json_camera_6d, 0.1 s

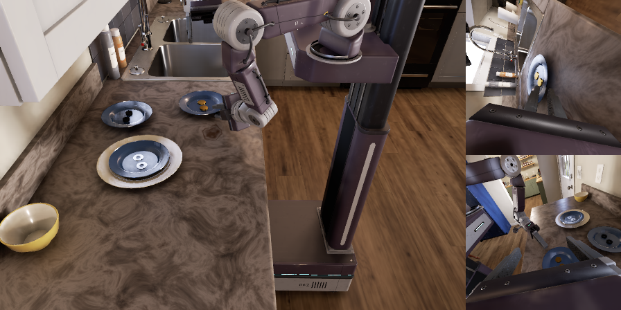R -83 -399 1197, 8 91 -40, -100 8 0, 110. L -49 -147 1185, -49 -12 87, 24 93 26, 20. Camera 665, 0 -78 -62
{"right": {"position": [-0.083, -0.399, 1.197], "rotation": [-0.038, -0.395, -0.918, -0.996, 0.084, 0.005], "gripper": 0.110}, "left": {"position": [-0.049, -0.147, 1.185], "rotation": [0.839, -0.336, 0.427, 0.241, 0.935, 0.262], "gripper": 0.020}}

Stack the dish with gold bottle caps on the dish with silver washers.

{"right": {"position": [-0.083, -0.399, 1.197], "rotation": [-0.037, -0.395, -0.918, -0.996, 0.084, 0.004], "gripper": 0.110}, "left": {"position": [-0.058, -0.147, 1.201], "rotation": [0.839, -0.335, 0.429, 0.202, 0.924, 0.325], "gripper": 0.020}}
